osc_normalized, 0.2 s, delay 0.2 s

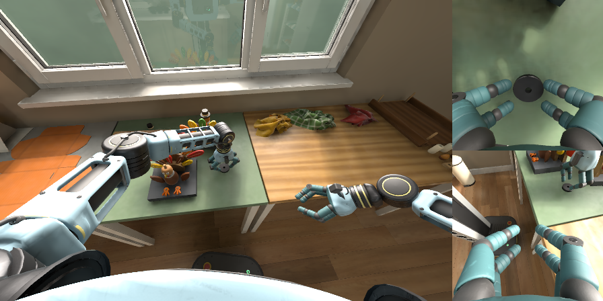R 323 -231 134, 2 73 -68, 100 -1 2, 23, tips 19 -20 131, 19 20 131, -19 20 131, -19 -20 131. L 523 54 15, 0 1 -100, 41 -91 -1, 41, tips 19 28 113, 19 -29 113, -19 -28 113, -19 28 113. Base. Camera 129 5 633, 62 6 -78, 9 -100 0

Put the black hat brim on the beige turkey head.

[0.000, 0.000, 0.000, 0.000, 0.000, 0.000, 0.58, 0.000, 0.000, 0.000, 0.000, 0.000, 0.000, 0.000, 0.000, 0.000, 0.000, 0.000, 0.000, -0.006, -0.008, -0.068, 0.000, 0.000, 0.000, 0.37, 0.000, 0.000, 0.000, 0.000, 0.000, 0.000, 0.000, 0.009, -0.003, 0.000, 0.000, 0.000, 0.000, 0.000, 0.000]
